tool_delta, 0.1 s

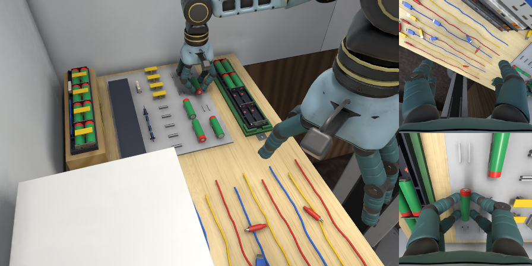R -7 535 696, 0 100 0, -95 0 -30, 13, tips 19 -14 131, 19 15 131, -19 15 131, -19 -15 131. L 145 293 218, 0 100 0, -73 0 68, 112, tips 19 66 131, 19 -66 131, -19 -66 131, -19 66 131. Base. Camera 561, 0 73 69, 100 0 0

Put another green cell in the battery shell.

R500499486500500499487t500508497i500486495m500487495r500512496 L500500500 B500500500
